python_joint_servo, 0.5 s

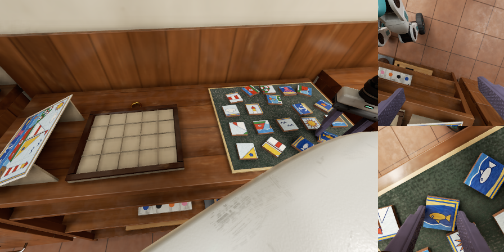R joints 90 123 -97 107 -92 83 -135, 181 -612 27, 0 0 -100, 88 48 0, 55. L joints 165 77 -125 120 -56 115 -134, 280 359 283, 0 0 -100, 0 100 0, 128. Torso joints 360. Base. Head -30 50. Camera 137 -38 464, 56 -32 -77, -50 -87 0
right.servo_j([1.570, 2.139, -1.693, 1.864, -1.603, 1.454, -2.348])
right.gripper.move(0.055)
left.servo_j([2.886, 1.347, -2.187, 2.103, -0.982, 2.012, -2.336])
left.gripper.move(0.128)
torso.move(0.360)
base.move(0.000, 0.000, 0.000)
head.move(-0.522, 0.871)

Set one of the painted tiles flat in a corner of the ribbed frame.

right.servo_j([1.569, 2.141, -1.664, 1.870, -1.595, 1.482, -2.345])
right.gripper.move(0.045)
left.servo_j([2.887, 1.346, -2.187, 2.101, -0.981, 2.014, -2.337])
head.move(-0.519, 0.870)
